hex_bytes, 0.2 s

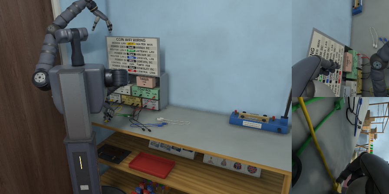R -333 826 1739, -28 72 -63, 92 0 -40, 6, tips 15 32 125, 15 62 126, 7 43 74, -10 40 66, -22 39 60. L -313 149 1767, -17 97 15, -98 -15 -15, 96, tips 15 12 123, 21 -106 124, 4 -106 125, -13 -107 122, -28 -104 102. Base. Camera 1599, -1 35 94, 100 3 0

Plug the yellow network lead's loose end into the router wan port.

800800800800800800FFF80081E7FB8087D87F8800800800800800800800800800800800800800800800000800800800800800800800800800800800800800800800800800800
